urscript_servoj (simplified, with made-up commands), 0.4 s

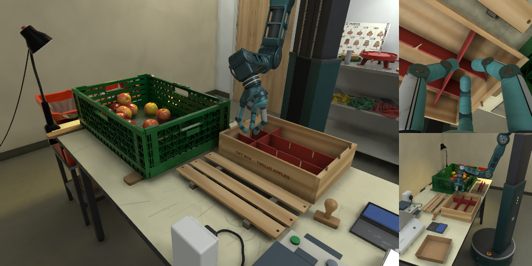R joints -37 10 94 39 -93 108, 334 279 127, 0 0 -100, 41 -91 0, 24, tips 0 -21 153, 17 10 152, -18 10 152. Torso joints 765. Base. Camera 755 1016 532, -26 -85 -45, -96 30 0
servoj([-0.6476, 0.1687, 1.6455, 0.6793, -1.6151, 1.8909])
rq_move(213)
set_thumb([0.000, -0.021, 0.153])
set_index([0.017, 0.010, 0.152])
set_middle([-0.018, 0.010, 0.152])
set_torso([0.765])
set_base([0.000, 0.000, 0.0000])

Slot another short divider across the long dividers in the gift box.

servoj([-0.4836, 0.1785, 2.0011, 0.6858, -1.8563, 2.2050])
set_base([0.000, 0.000, -0.0002])
